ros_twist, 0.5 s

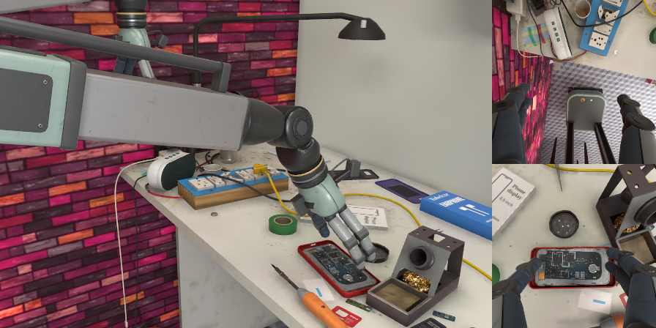R 746 -297 50, 43 -19 -88, -31 -95 5, 97, tips 0 -59 146, 12 56 147, -12 56 147. L 635 173 239, 0 0 -100, 0 -100 0, 126, tips 0 75 145, 12 -74 147, -12 -74 147. Camera 148 -692 440, 64 69 -34, 73 -68 1

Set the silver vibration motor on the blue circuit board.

right_twist: {linear: {x: -0.007, y: 0.056, z: 0.012}, angular: {x: -0.01, y: 0.05, z: 0.08}}
right_gripper: {position: 0.073}
right_thumb: {thumb_x: 0.000, thumb_y: 0.025, thumb_z: 0.000}
right_index: {index_x: 0.000, index_y: -0.023, index_z: -0.001}
right_middle: {middle_x: 0.000, middle_y: -0.026, middle_z: -0.005}
left_twist: {linear: {x: 0.000, y: 0.000, z: 0.000}, angular: {x: 0.00, y: 0.00, z: 0.00}}
left_gripper: {position: 0.126}
left_thumb: {thumb_x: 0.000, thumb_y: 0.000, thumb_z: 0.000}
left_index: {index_x: 0.000, index_y: 0.000, index_z: 0.000}
left_middle: {middle_x: 0.000, middle_y: 0.000, middle_z: 0.000}
